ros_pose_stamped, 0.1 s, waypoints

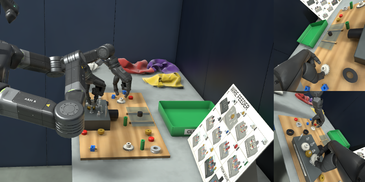R 460 -1 121, 0 0 -100, 83 56 0, 5, tips 15 31 124, 16 59 126, 6 45 65, -10 42 57, -21 41 52. L 619 218 56, 0 0 -100, -84 55 0, 17, tips 15 -25 124, 15 -69 125, 6 -44 74, -10 -40 66, -21 -39 60. Base. Camera 340 -1445 762, 19 91 -38, 98 -18 8
right_pose: {position: {x: 0.4601, y: -0.0009, z: 0.1209}, orientation: {x: -0.472, y: -0.882, z: 0.001, w: 0.000}}
right_gripper: {position: 0.0054}
right_thumb: {thumb_x: 0.0152, thumb_y: 0.0315, thumb_z: 0.1242}
right_index: {index_x: 0.0156, index_y: 0.0592, index_z: 0.1259}
right_middle: {middle_x: 0.0065, middle_y: 0.0445, middle_z: 0.0650}
right_ring: {ring_x: -0.0098, ring_y: 0.0422, ring_z: 0.0570}
right_little: {little_x: -0.0213, little_y: 0.0410, little_z: 0.0518}
left_pose: {position: {x: 0.6192, y: 0.2179, z: 0.0565}, orientation: {x: 0.477, y: -0.879, z: 0.001, w: 0.002}}
left_gripper: {position: 0.0171}
left_thumb: {thumb_x: 0.0148, thumb_y: -0.0245, thumb_z: 0.1239}
left_index: {index_x: 0.0152, index_y: -0.0694, index_z: 0.1252}
left_middle: {middle_x: 0.0058, middle_y: -0.0439, middle_z: 0.0740}
left_ring: {ring_x: -0.0101, ring_y: -0.0401, ring_z: 0.0662}
left_little: {little_x: -0.0214, little_y: -0.0394, little_z: 0.0598}
base: {forward: 0.0000, left: 0.0000, turn_left: 0.000}

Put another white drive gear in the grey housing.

right_pose: {position: {x: 0.4605, y: -0.0013, z: 0.1132}, orientation: {x: -0.476, y: -0.880, z: -0.001, w: 0.001}}
right_gripper: {position: 0.0000}
right_thumb: {thumb_x: 0.0159, thumb_y: 0.0382, thumb_z: 0.1231}
right_index: {index_x: 0.0166, index_y: 0.0518, index_z: 0.1239}
right_middle: {middle_x: 0.0065, middle_y: 0.0446, middle_z: 0.0652}
right_ring: {ring_x: -0.0099, ring_y: 0.0422, ring_z: 0.0569}
right_little: {little_x: -0.0209, little_y: 0.0409, little_z: 0.0518}
left_pose: {position: {x: 0.6191, y: 0.2188, z: 0.0488}, orientation: {x: 0.477, y: -0.879, z: 0.001, w: 0.002}}
left_gripper: {position: 0.0173}
left_thumb: {thumb_x: 0.0150, thumb_y: -0.0249, thumb_z: 0.1239}
left_index: {index_x: 0.0149, index_y: -0.0697, index_z: 0.1251}
left_middle: {middle_x: 0.0057, middle_y: -0.0439, middle_z: 0.0742}
left_ring: {ring_x: -0.0102, ring_y: -0.0401, ring_z: 0.0656}
left_little: {little_x: -0.0212, little_y: -0.0394, little_z: 0.0599}
